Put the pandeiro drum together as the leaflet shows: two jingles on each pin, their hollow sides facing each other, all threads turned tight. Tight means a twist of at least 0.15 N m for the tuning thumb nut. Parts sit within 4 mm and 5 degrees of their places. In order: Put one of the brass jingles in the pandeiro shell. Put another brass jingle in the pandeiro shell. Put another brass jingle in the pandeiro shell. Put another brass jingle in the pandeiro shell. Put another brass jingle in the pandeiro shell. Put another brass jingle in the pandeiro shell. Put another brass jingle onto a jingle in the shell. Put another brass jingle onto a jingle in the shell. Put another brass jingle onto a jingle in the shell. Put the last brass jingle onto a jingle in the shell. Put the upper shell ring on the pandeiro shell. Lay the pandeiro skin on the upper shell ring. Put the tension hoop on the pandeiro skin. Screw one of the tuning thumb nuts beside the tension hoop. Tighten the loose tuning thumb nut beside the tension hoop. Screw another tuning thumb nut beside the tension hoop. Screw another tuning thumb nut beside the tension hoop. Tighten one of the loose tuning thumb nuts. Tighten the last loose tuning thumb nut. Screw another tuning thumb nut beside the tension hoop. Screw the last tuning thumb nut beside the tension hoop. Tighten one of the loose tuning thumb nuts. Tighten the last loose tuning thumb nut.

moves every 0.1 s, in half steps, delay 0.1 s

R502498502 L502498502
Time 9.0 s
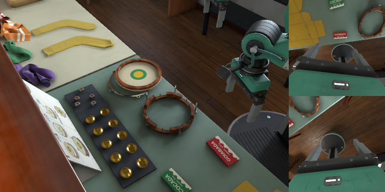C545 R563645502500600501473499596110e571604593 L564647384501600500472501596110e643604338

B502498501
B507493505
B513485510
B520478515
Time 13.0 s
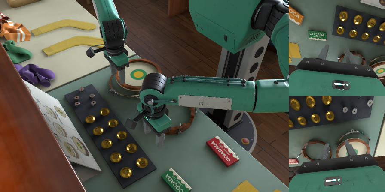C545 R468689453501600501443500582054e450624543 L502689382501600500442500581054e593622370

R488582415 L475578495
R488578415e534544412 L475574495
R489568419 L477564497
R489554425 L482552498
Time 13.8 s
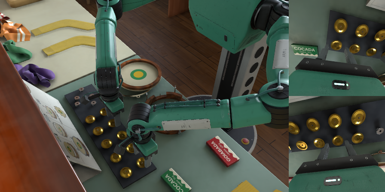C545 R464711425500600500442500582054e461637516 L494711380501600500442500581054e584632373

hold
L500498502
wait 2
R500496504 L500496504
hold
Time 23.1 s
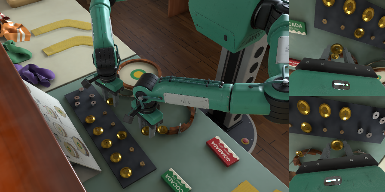C545 R464702441500600500419500558042e453630532 L501701404500600500433500574042e587627372

R597496503500440500500e511500475 L612496566502482498500e565500485
R597506505500436500500e514506468 L614496567502480498500e565502487
R591516504500438500500e514508468 L610500564502482498500e555502490
R565536505500460500500e510510481 L595526556500484498500e543514493
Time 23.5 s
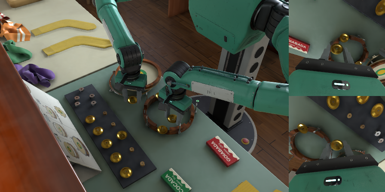C545 R485701441499600500401499516042e455629528 L525700417499600500423500564042e602626368

R534548502500486498500e510530483 L569550542500488498500e526530495
R512546501 L539556524e510530499
R504534502 L513544511502498500500
R500512502 L502522504
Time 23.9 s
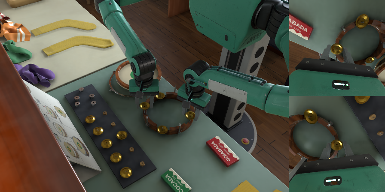C545 R495710441500600500400500498042e457634524 L540709426500600500418500558042e608631367

hold
hold
hold
hold
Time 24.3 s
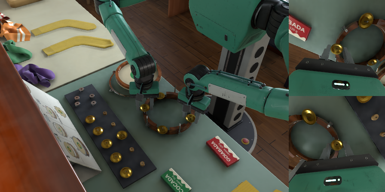C545 R495712441500600500400500498042e457635524 L541712426500600501418500557042e608632367

R498502502 L498502502
R498506502 L498506504
R500510502 L498508504
R500510502 L500508502
R500508504 L500510502
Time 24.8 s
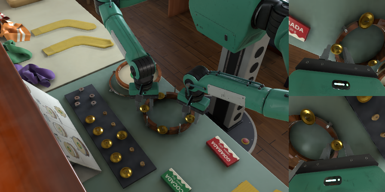C545 R494713441500600500400500498042e457636523 L540713426500600501418500557042e608633367

R500508504 L500510502
R500510502 L500508504
R500510502 L502508502
R500510502 L502510502
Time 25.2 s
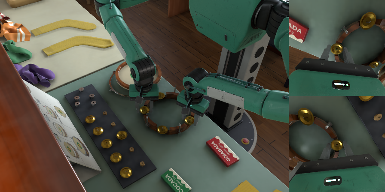C545 R494716441500600500400500498042e458637523 L540716426500600501418500557042e607634367

R500510504 L500510502
hold
L500500502
hold
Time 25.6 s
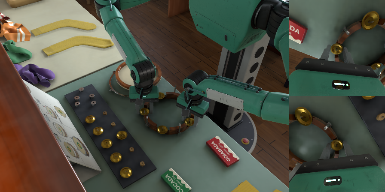C545 R494718441500600500400500498042e458638523 L540717426500600501418500557042e607635367

hold
R500498502500500500510 L500498502498500500510
hold
L500498504500500500500
hold
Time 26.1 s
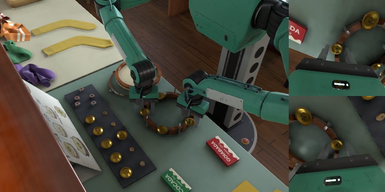C545 R494718441500600500400500498052e458638523 L540718426500600500418500557052e607635367

R500482502500502502500 L500484502
R500454502500504502500 L500460500498502500500
R488428501500516500500 L490432499498506500500e494460499
R466412500500534500500 L471414495498512500500
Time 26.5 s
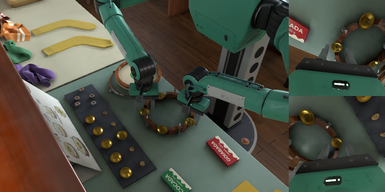C545 R493709441499600500400499504052e457633524 L540710426500600500419500559052e607631367

R433424494500542500500 L440424487498516500500
R400458489500544500500 L409460478500518500500
R380490488500542498500 L390490474500516500500
R374502486500540500500 L384502473500516500500e418502520
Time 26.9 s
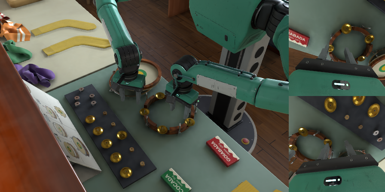C545 R478699439500600500405499532052e455629528 L525700422500600500426500567052e601626368

R374502486500540500500 L384504473500516500500e416502524
R376500486500538500500 L384504471498514500500e415506528
R376500486498538502500 L386508473498514502500e415510532
R378502486498538502500 L388516473500514502500
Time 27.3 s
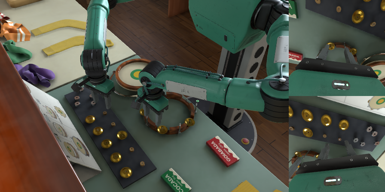C545 R450700436501600501418500557052e455630528 L500701416501600500434501575052e583626373

R382504487500538502500 L396528474500514502500
R390502486500534502500 L411542478498512502500
R412502488500528502500 L434542483498508502500
R441500495498520502500 L454528489498504502500
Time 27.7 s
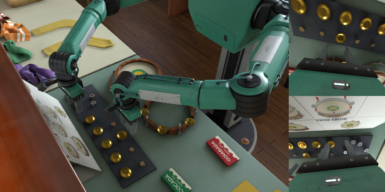C545 R425701433501600501436500577052e458632521 L479708411500600500441500581052e567631381

R468498498498512502500 L473512493e470508520
L490504499
hold
hold
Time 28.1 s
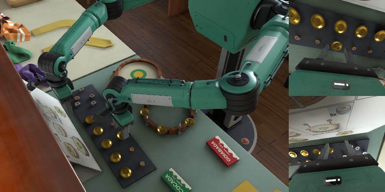C545 R419701433500600500442500582052e461634516 L474711409500600500442500582052e561633385

hold
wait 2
R504498502
hold
hold
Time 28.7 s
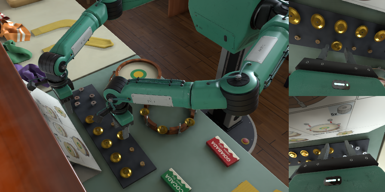C545 R419701433500600500442500582052e461634516 L474711409499600500442500582052e562633385

hold
L502506500
L502516500502500498500
L502522500
L502522502500500500500
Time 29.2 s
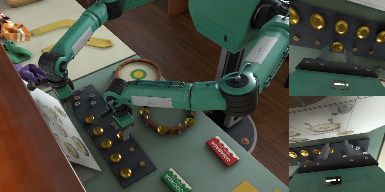C545 R419701433500600500442500582052e462634515 L474713409500600500442500582052e561635385

L502516502
L502512502500500500484
hold
L500502502
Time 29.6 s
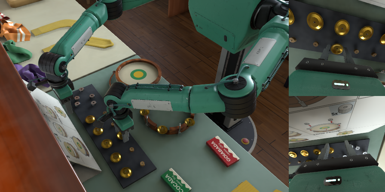C545 R419701433500600500442500582052e461634515 L474717409500600500442500582043e561637386

hold
L502498502
L502488500498500500492
R504498502 L504474502498502500500
R515496494 L513454511500510500500
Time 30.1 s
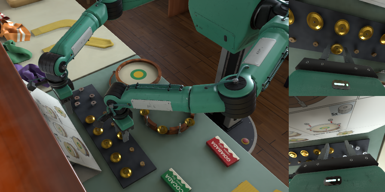C545 R419701432500600500442500582052e462634515 L474715409500600500442500582042e561636385

R528496485 L529442521500520500500e519468486
R543498473498500502500 L557438538500540500500e530462478
R556500463 L585444557500562500500e545464471
R565500456498500502500 L601464571500570500500e549478470
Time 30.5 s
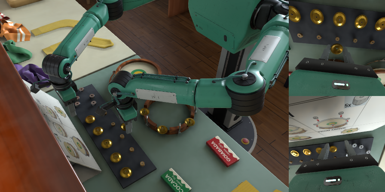C545 R425701428499600500442500582052e463633513 L482704415500600500462500592042e569628380

R569500452498500502500 L607484576500570498500e547494474
R567498452498500502500 L609492576502570498500e540492481
R569500454498500502500 L609496576502570498500
R569502454498500502500 L610498578500570498500
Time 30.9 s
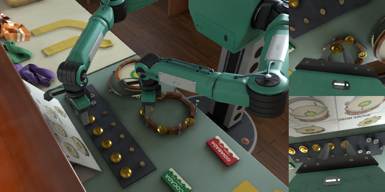C545 R440701417498600499442500582052e468633506 L505700430500600500514500599042e578626375

R565506456498500502500 L608498578500570498500
R560522461498500502500 L608498578500572500500e513498494
R550534466498500502500 L605502576500570500500e502496500
R539534473 L588526564500558498500
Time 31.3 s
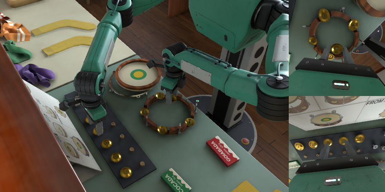C545 R453705407496600498442499582052e476636498 L528700446499600500561501579042e582625374

R534528480498500502500 L568550551500544498500
R525522487 L538554530502524498500
R515508490498500500500 L514542513
R510502497 L502524504500500500500
